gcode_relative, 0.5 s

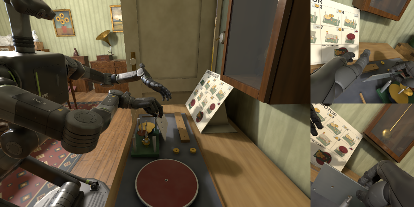R 564 43 121, 61 -5 -79, 79 -7 61, 0, tips 14 40 123, 23 52 126, 2 52 125, -10 43 56, -22 41 51. L 537 214 159, -14 -81 -57, -99 17 1, 33, tips 69 -91 81, 23 -139 102, 4 -140 113, -17 -124 115, -37 -94 103. Base. Camera 568 -627 431, -3 94 -35, 100 2 -3

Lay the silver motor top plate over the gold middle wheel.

T1 M100 (thumb) -1.0 -0.6 0.8
T1 M100 (middle) -0.7 0.6 0.3
T2 G91 G1 X0.0 Y0.0 Z0.0 A0.0 B0.0 C0.0 S0.0
T2 M100 (thumb) 7.2 8.3 6.8
T2 M100 (index) -3.4 51.9 9.8
T2 M100 (middle) 0.8 53.8 9.7
T2 M100 (ring) 2.8 42.4 9.8
T2 M100 (little) 5.3 24.7 8.4
